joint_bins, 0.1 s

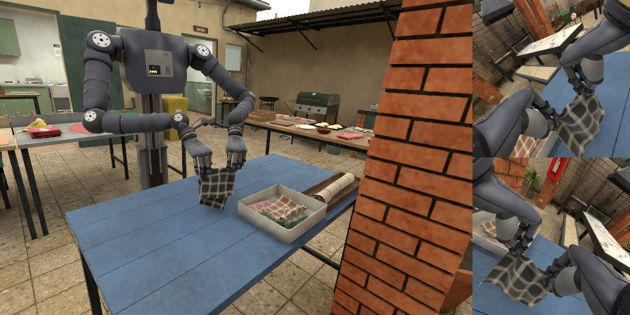R joints 32 15 -63 93 0 -65 65, 531 29 180, 12 15 -98, 99 10 13, 0, tips 16 36 125, 22 49 125, 3 52 124, -13 47 122, -28 49 109. L joints 36 42 -63 97 33 -39 36, 543 123 180, 6 -18 -98, -91 40 -13, 0, tips 16 -39 124, 22 -52 126, 4 -51 124, -13 -47 122, -28 -49 109. Torso joints 915. Base. Camera 1284 -370 529, -77 55 -32, 56 82 4

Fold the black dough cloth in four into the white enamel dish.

128 128 128 128 128 128 128 0 128 128 128 128 128 128 128 128 128 128 128 128 128 128 128 128 129 128 128 128 129 128 0 128 128 128 128 128 128 128 128 128 128 128 128 128 128 128 128 128 128 131
